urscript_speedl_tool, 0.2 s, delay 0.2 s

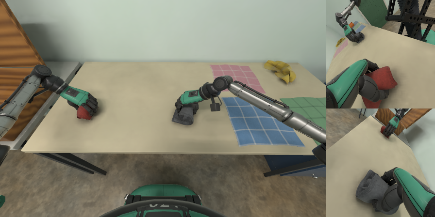R 110 480 346, 0 100 -1, -97 0 26, 43, tips 15 14 124, 21 71 126, 4 72 126, -13 72 122, -28 71 109. L -376 484 350, -1 100 -1, -98 0 20, 39, tips 15 -17 125, 21 -71 126, 4 -72 125, -13 -71 122, -28 -74 109. Base. Head 0 45. Camera 1284, 0 79 61, 100 0 0

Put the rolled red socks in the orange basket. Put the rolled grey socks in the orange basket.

speedl(in_tool([0.000, 0.000, 0.000, 0.00, 0.00, 0.00]), a=5) # right
rq_move(184) # right
set_thumb([0.000, -0.004, -0.005]) # right
set_index([0.000, -0.017, -0.005]) # right
set_middle([0.000, -0.008, -0.005]) # right
set_ring([0.000, -0.034, 0.000]) # right
set_little([0.000, -0.033, 0.000]) # right
speedl(in_tool([0.000, 0.000, 0.000, 0.00, 0.00, 0.00]), a=5) # left
rq_move(198) # left
set_thumb([0.000, -0.010, -0.009]) # left
set_index([0.000, 0.029, -0.005]) # left
set_middle([0.000, 0.011, -0.005]) # left
set_ring([0.000, 0.035, 0.000]) # left
set_little([0.000, 0.036, 0.000]) # left
set_base([0.000, 0.000, 0.00])
set_head([0.00, 0.00])
